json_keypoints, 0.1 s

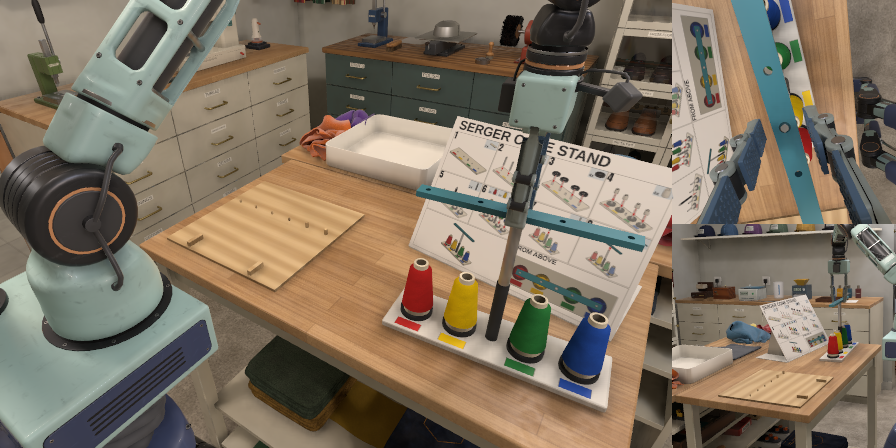R 443 -369 277, 0 0 -100, -100 -8 0, 42. Base. Camera -137 -479 597, 67 50 -54, 58 -81 -3
{"arm": {"points": [443.6, -369.2, 397.3, 474.5, -366.9, 277.3, 412.3, -371.8, 277.3]}, "base": [0.0, 0.0, 0.000]}

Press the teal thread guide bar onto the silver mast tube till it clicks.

{"arm": {"points": [443.4, -369.3, 397.0, 474.3, -366.9, 276.9, 412.1, -371.9, 277.0]}, "base": [0.0, -0.1, 0.000]}
